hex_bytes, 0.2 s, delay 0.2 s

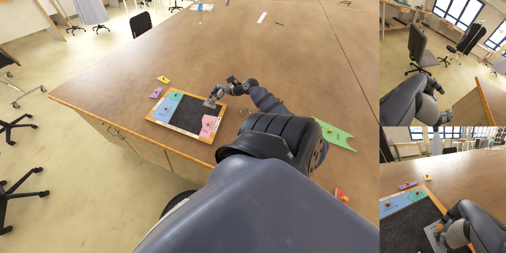R 120 514 542, -58 80 -15, -24 0 97, 3, tips 16 32 124, 16 56 125, 7 45 63, -10 43 56, -22 42 51. L -596 347 -63, 2 47 88, 99 -11 4, 23, tips 15 -20 124, 15 -73 125, 6 -44 74, -10 -40 66, -22 -39 60. Base. Camera 594, 0 82 57, 100 0 0

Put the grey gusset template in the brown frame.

7A17D98898037F37ECFFF800800800800800800800800800800800800800800800800800800800800800C1F800800800800800800800800800800800800800800800800800800
